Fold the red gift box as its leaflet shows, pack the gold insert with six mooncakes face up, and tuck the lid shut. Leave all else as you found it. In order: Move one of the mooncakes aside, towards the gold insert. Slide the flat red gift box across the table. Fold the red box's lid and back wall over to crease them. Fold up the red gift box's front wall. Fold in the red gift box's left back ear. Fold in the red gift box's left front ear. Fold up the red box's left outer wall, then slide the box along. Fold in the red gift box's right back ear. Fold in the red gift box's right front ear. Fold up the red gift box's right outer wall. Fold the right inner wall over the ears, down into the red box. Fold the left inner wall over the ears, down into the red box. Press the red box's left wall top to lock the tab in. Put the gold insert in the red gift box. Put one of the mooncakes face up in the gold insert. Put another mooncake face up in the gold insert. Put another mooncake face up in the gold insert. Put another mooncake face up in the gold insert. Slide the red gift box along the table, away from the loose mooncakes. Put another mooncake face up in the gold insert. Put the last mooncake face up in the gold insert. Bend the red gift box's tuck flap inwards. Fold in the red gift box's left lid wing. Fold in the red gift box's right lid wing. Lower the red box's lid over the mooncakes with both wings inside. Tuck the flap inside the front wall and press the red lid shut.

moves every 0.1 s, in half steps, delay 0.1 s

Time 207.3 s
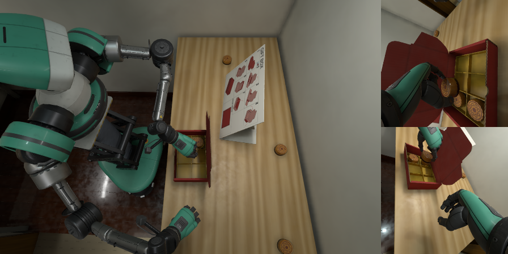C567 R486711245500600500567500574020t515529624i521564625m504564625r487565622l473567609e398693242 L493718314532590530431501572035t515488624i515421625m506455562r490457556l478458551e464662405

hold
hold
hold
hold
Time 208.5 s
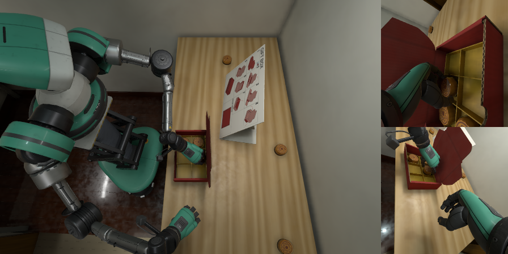C567 R486711245500600500567500574020t515529624i521564625m504564625r487565622l473567609e398693242 L501738313533590529431502572035t515489624i515421625m506455562r490457556l478458551e462671399

Lt500501500i500499500
Lt500502500i500498500
Lt500502500i500498500
Lt500503500i500497500
Lt500501500i500497500m500501503r500501502l500501501
Lm500501507r500503504l501502505
Lt500499500m500502507r500501505l500501504
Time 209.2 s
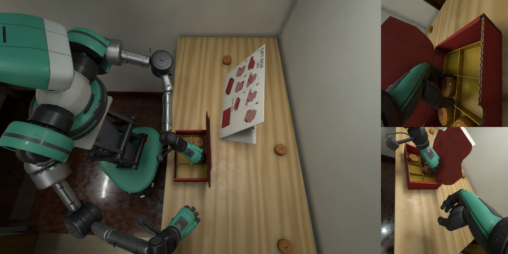C567 R486711245500600500567500574020t515529624i521564625m504564625r487565622l473567609e398693243 L501738313533590529431502572041t515492624i515417626m506456563r490457556l478459551e462671399

L500490500m500500506r500501503l501502504
L498452499m500500505r500500502l500501504
L494412499r500500502l501501504
L470398499r500500502l500499503e512452512
